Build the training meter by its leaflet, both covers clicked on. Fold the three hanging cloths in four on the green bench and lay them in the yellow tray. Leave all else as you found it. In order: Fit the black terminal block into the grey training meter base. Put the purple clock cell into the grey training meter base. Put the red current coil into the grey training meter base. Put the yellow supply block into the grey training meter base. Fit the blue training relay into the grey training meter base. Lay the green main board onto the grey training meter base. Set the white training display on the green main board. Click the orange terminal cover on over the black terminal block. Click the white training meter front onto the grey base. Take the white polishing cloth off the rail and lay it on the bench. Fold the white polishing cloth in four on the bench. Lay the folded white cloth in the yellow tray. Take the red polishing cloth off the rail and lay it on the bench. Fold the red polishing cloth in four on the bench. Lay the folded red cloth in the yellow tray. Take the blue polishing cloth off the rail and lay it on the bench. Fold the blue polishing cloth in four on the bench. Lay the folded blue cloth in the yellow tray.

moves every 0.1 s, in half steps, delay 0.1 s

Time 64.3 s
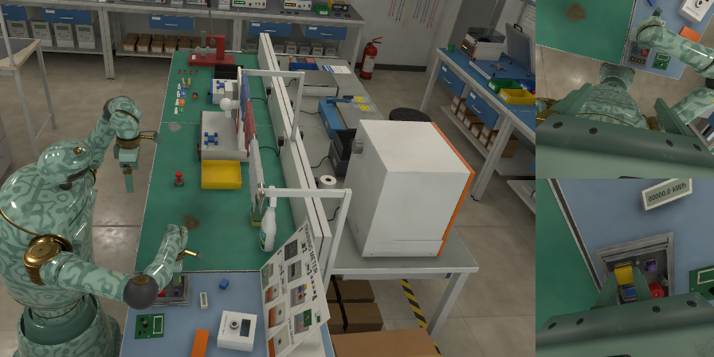C536 R448823527500600500511500401027e436755456 L415718535500600500511500401110e389691597

R499506498
R500498500
hold
hold
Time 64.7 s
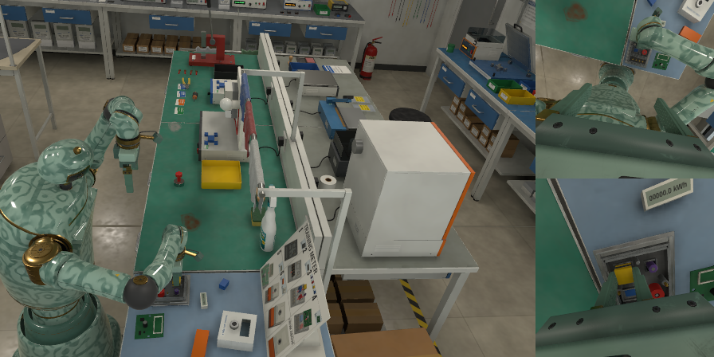C536 R448823527500600500511500401027e436755456 L415718535500600500511500401110e389691597

R497498500
hold
hold
hold
R499500498500500500510
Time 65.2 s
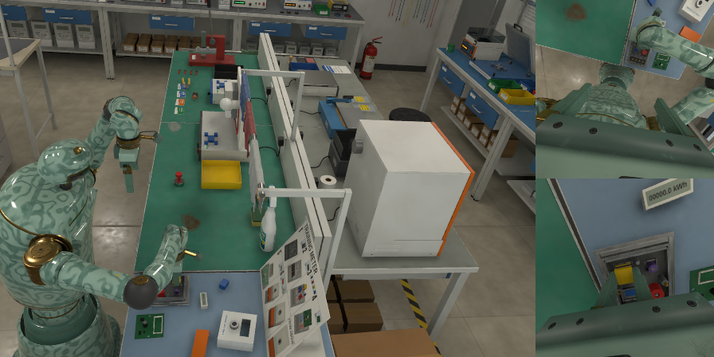C536 R448823527500600500511500401027e436755456 L415718535500600500511500401110e389691597

R499500498500500500507
hold
hold
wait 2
R498478501
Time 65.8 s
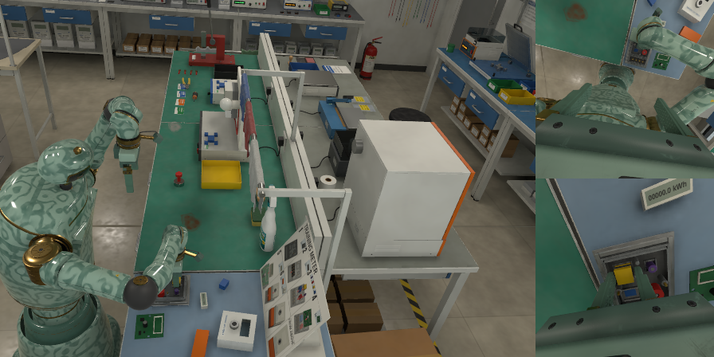C536 R448823526500600500511500401034e436755456 L415718535500600500511500401110e389691597

R503458500500500500503
R521452502500508500500
R546460502500516500506
R570474505501524502500
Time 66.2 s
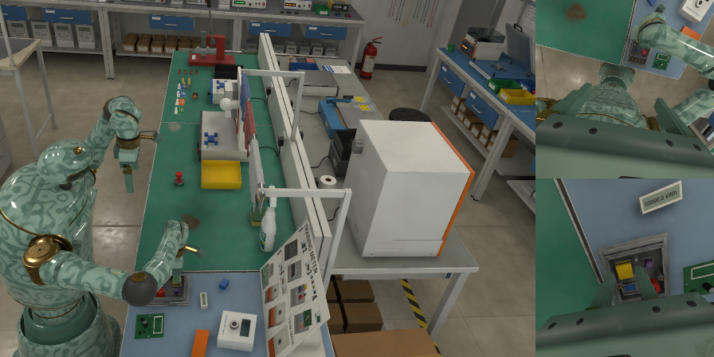C536 R450817526500600500509500400037e436751456 L414718535500600500511500401110e389691597

R582490505501530502503
R587498505500532500500
R588500504499532498504
R588498504500532497500
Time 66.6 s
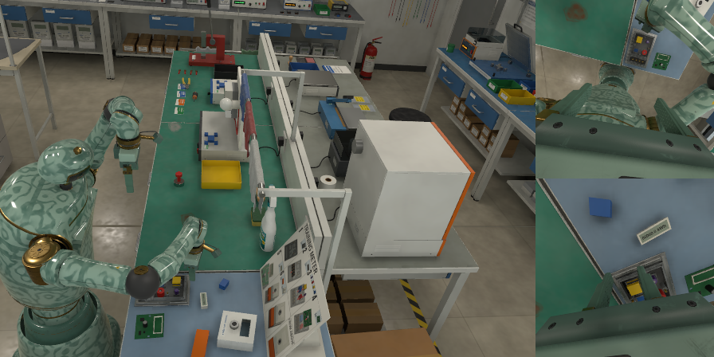C536 R466814527499600500489500401043e437749461 L415718535500600500511500401110e389691597

R589500505500532497503
R587504505500530497500
R577512504500528500500
R548524502500518500500
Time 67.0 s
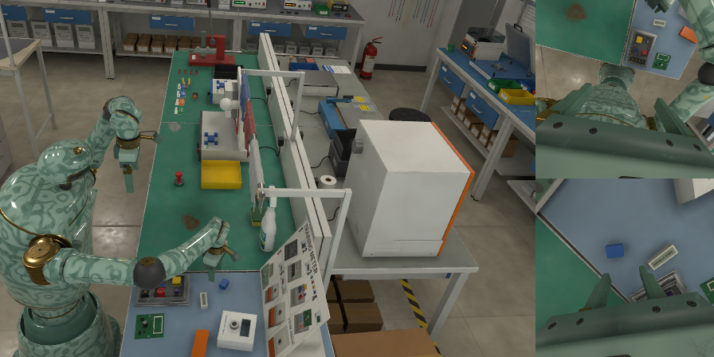C536 R487814528499600500464500407050e440752475 L415718535500600500511500401110e389691597

R520532501
R504522499
R500508500500500497500
hold
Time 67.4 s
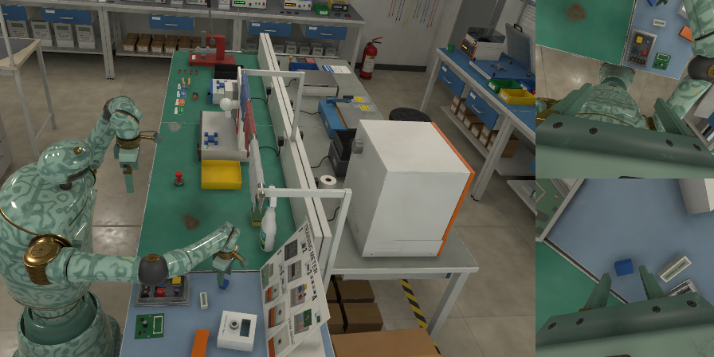C536 R491819528499600500459500409050e440755478 L415718534500600500511500401110e389691597

hold
hold
R498506501
R498512501500500500495
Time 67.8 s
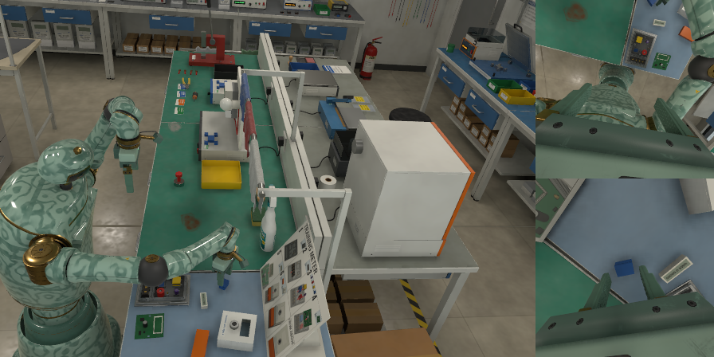C536 R491820528500600500459500409050e440755477 L415718535500600500511500401110e389691597

R500522500
R500526500
R500522500
R500514500
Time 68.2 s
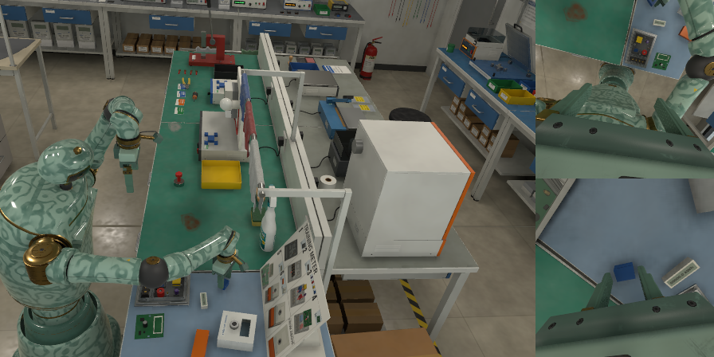C536 R491825528500600500459500409045e440758478 L415718535500600500511500401110e389691597

hold
hold
hold
R498498501499502498495
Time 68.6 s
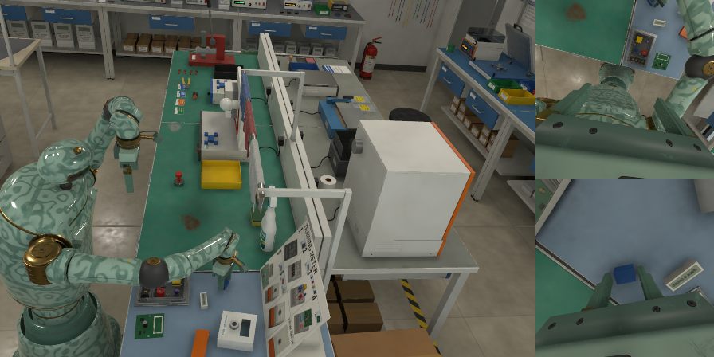C536 R491826528500600500459500409045e440759478 L415718535500600500511500401110e389691597

hold
R500500500500500500495
hold
R499500498500500500495
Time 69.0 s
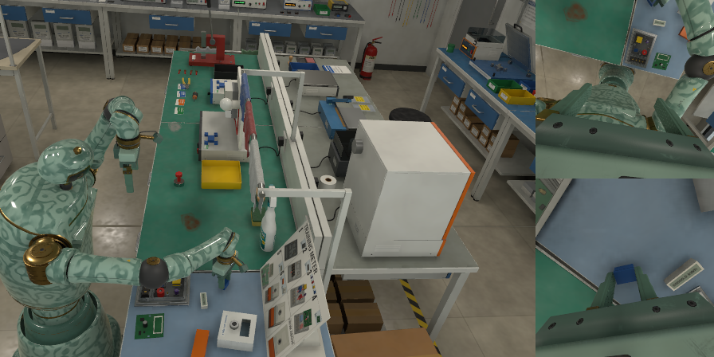C536 R491826528500600500459500409035e440759478 L415718535500600500511500401110e389691597

R497498500
R498498501500500500495
hold
R500498500500500500495
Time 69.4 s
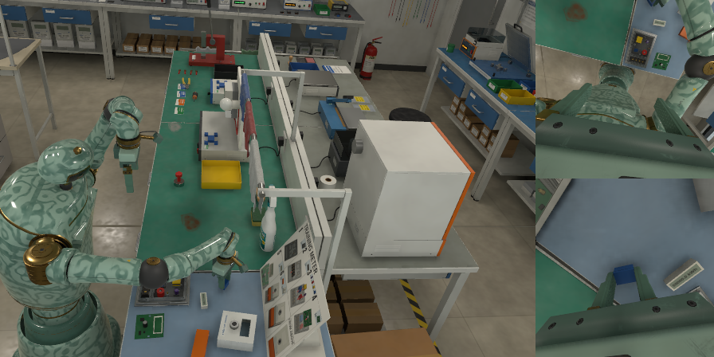C536 R491826528500600500459500409033e440759478 L415718535500600500511500401110e389691597

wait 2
R497476500
R496454501500498500500
R483434500500496500500
R464430498500492500500
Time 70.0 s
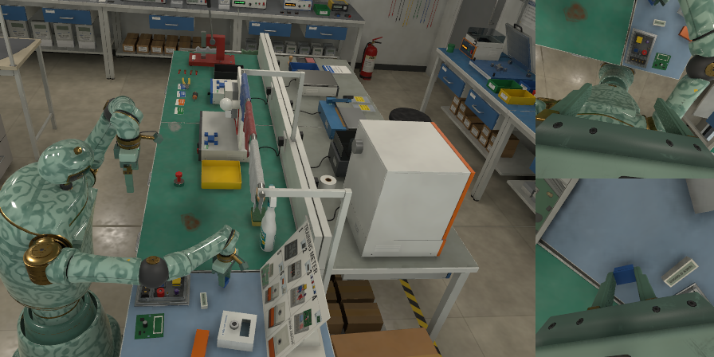C536 R491821528500600500459500409033e440756477 L415718535500600500511500401110e389691597

R438450495500484500500
R412480494498476501500
R401498495500472503500
R398502494500472503500
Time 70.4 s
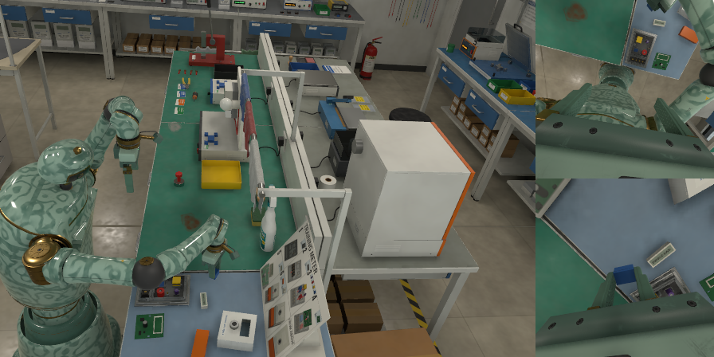C536 R480812528501600500469500405033e439749468 L415718535500600500511500401110e389691597

R398500494500474503500
R397500492498474501500
R398500491498472501500
R399502493500472503500
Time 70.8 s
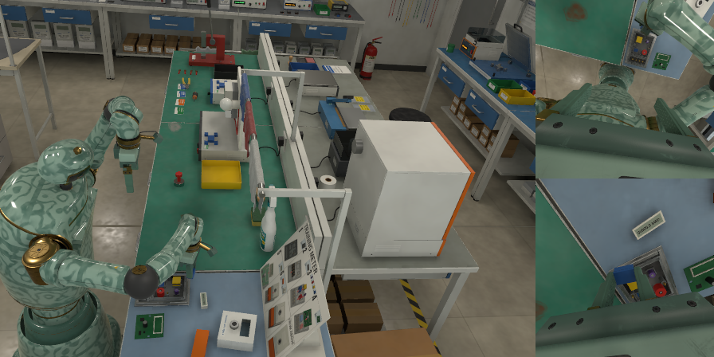C536 R459812527501600500488500401033e436747458 L415718535500600500511500401110e389691597

R399504493500472503500
R405508494498474501500
R436522496498484501500
R473532500500494503500
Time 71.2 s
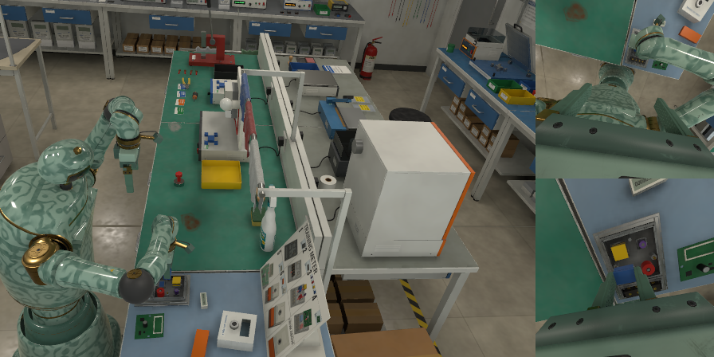C536 R439812525501600500508500400033e435746454 L415718535500600500511500401110e389691597

R493526500501498502500
hold
hold
hold
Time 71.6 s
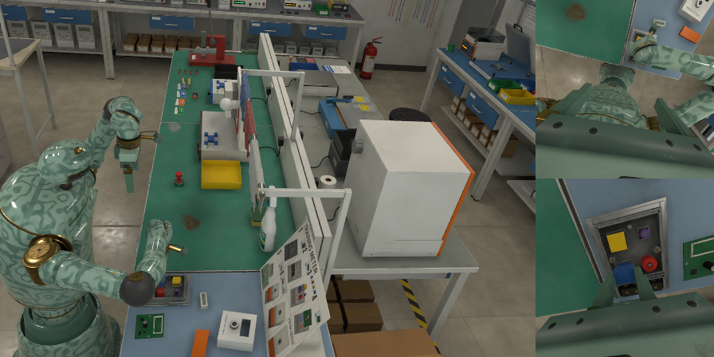C536 R436817525500600500511500401033e435749454 L415718535500600500511500401110e389691597

hold
R500502500
R500504500
R500506500
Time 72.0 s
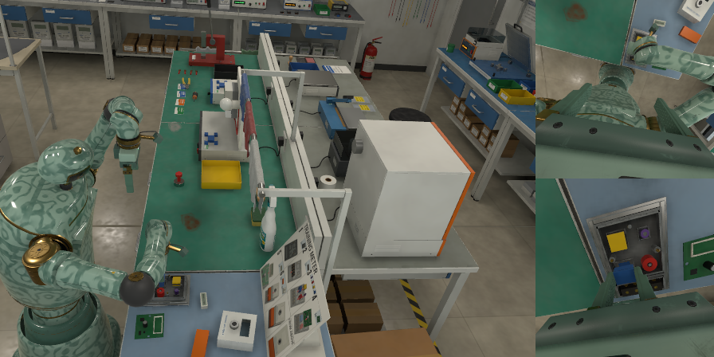C536 R435817525500600500511500401033e435749454 L415718535500600500511500401110e389691597

R500506500
R498506501
R498506501
R499508498
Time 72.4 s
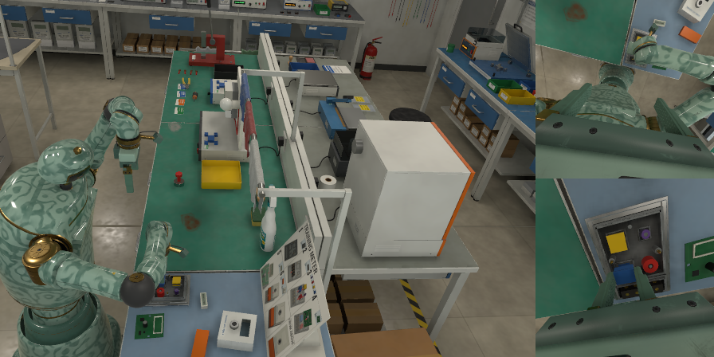C536 R435819525500600500511500401033e435750454 L415718535500600500511500401110e389691597

R499508498
R499508498
R498508501
R498508501
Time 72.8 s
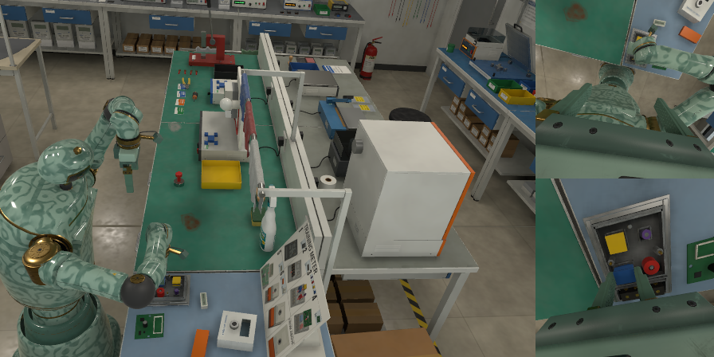C536 R435821525500600500511500401033e435751454 L415718535500600500511500401110e389691597

R500506500
R500506500
R500508500
R500498500
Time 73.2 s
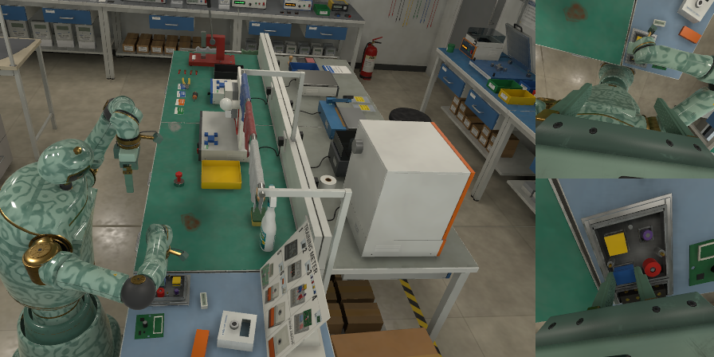C536 R436822525500600500511500401033e436752454 L415718535500600500511500401110e389691597

hold
hold
R497498500
hold
hold
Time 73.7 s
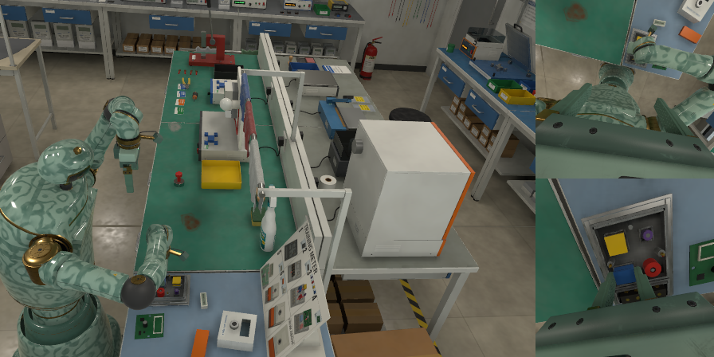C536 R436822525500600500511500401033e436752454 L415718535500600500511500401110e389691597

hold
R498500501
hold
R498502501
R498504501
R498508501
R500498500
R498498501
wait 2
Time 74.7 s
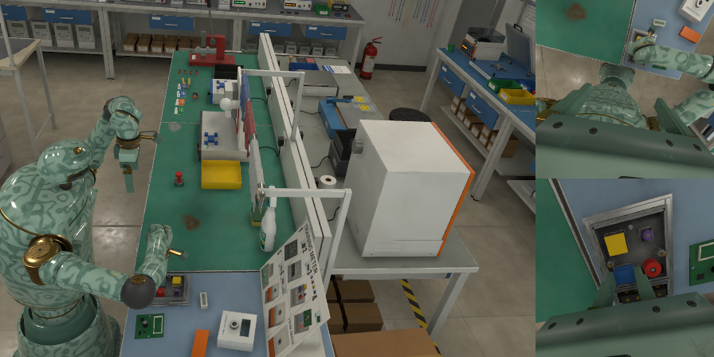C536 R436822525500600500511500401033e436752454 L415718535500600500511500401110e389691597

hold
hold
hold
R497502500
R497504500
R497508500
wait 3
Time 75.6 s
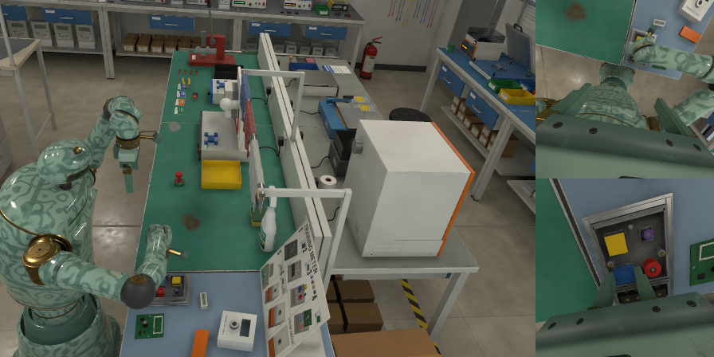C536 R435822525501600500511500401033e436752454 L414718535500600500511500401110e389691597

hold
hold
R497506500
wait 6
R498508501
R500510500
R499512498
R499514498
hold
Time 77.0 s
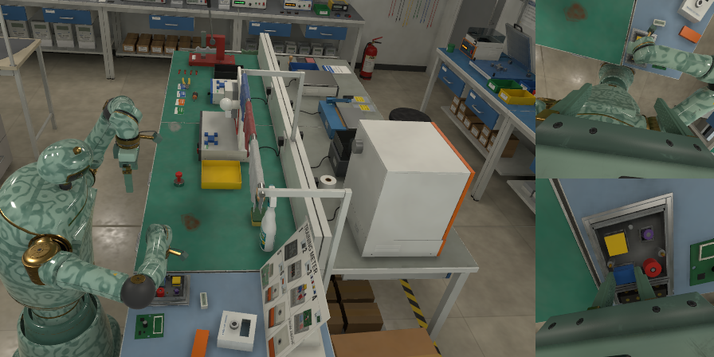C536 R435822525501600500511500401033e436752454 L414718535500600500511500401110e389691597

hold
R499514498
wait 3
R499516498
hold
R499514498
hold
hold
R499510498
R499506498
R500502500
R500500500
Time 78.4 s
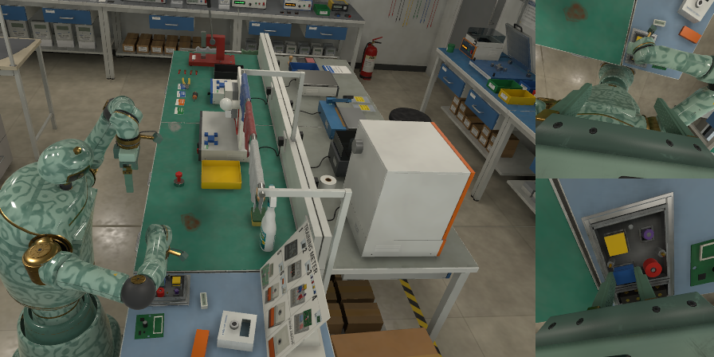C536 R435822525501600500511500401033e436752454 L414718535500600500511500401110e389691597

hold
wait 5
R500504500498502501490
R500510500
R500514500
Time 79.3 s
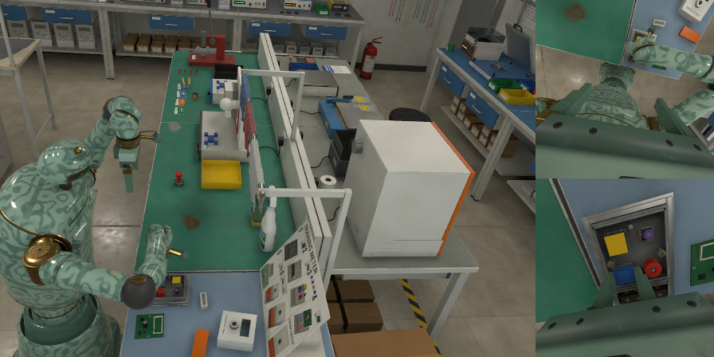C536 R435823525500600500511500401033e436752455 L414718534500600500511500401110e389691597

R500518500500500500500
R500520500
R502522499
hold
hold
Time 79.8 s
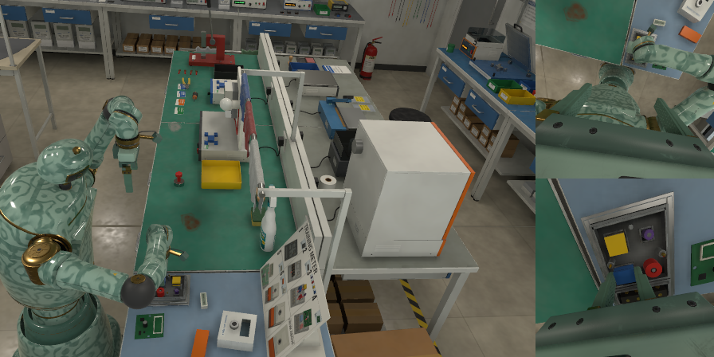C536 R435823526500600500511500401033e436753455 L414718535500600500511500401110e389691597

hold
R500522500
hold
hold
hold
hold
R502522499
hold
hold
hold
hold
hold
R502522499
R502524499
R502526499
hold
hold
hold
R502526499
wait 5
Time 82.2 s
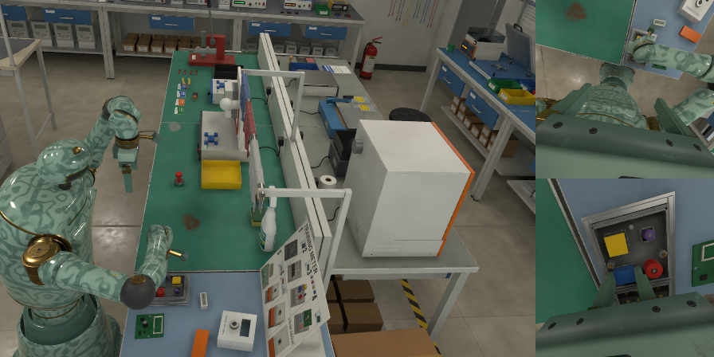C536 R436823526500600500511500401033e436753455 L414717534500600500511500401110e389691597

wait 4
R500520500
R500514500
R500508500
R500504500500500500510
R500502500500500500507
